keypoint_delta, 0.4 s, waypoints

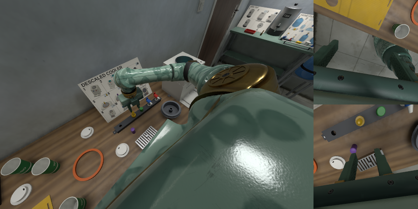R -125 485 335, 0 100 0, 83 0 56, 37. L -455 323 -248, -1 100 1, 61 0 79, 110. Base. Camera 670, 0 80 60, 100 0 0

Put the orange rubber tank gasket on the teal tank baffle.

R430570387495500506502501493 L500500500 B500500500
